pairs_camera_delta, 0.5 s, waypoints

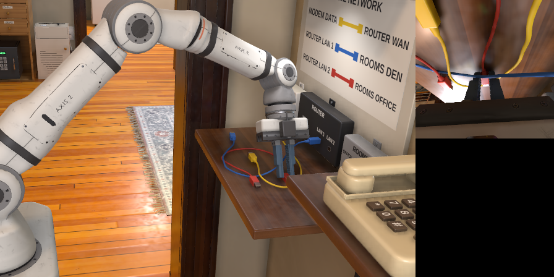R 176 77 1142, 7 99 -8, 97 -5 22, 14. Camera 1370, 5 -92 -38

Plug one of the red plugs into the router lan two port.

position x=+2 y=-14 z=-5 grip=-14
